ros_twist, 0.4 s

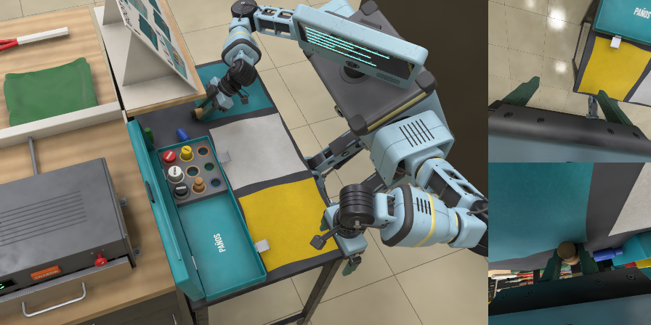R 536 -232 16, 71 -1 -71, 2 100 0, 30. L 406 439 229, 0 0 -100, 0 -100 0, 110. Base. Camera 819 783 1278, -23 -51 -83, -94 35 5

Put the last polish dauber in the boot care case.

right_twist: {linear: {x: 0.000, y: 0.005, z: 0.029}, angular: {x: 0.00, y: 0.00, z: 0.00}}
right_gripper: {position: 0.023}
left_twist: {linear: {x: 0.000, y: 0.000, z: 0.000}, angular: {x: 0.00, y: 0.00, z: 0.00}}
left_gripper: {position: 0.110}
cmd_vel: {linear: {x: 0.000, y: 0.000}, angular: {z: 0.000}}
